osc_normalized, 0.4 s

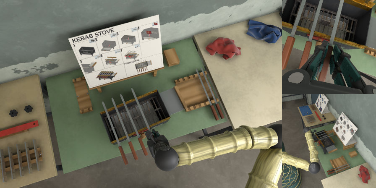R 605 -196 219, 45 -4 -89, -5 -100 1, 15. Base. Camera 540 -104 1221, 26 -13 -96, -43 -90 0

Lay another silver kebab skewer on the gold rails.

[0.001, 0.043, -0.015, -0.003, -0.005, 0.005, 0.99, 0.000, 0.000, 0.000]
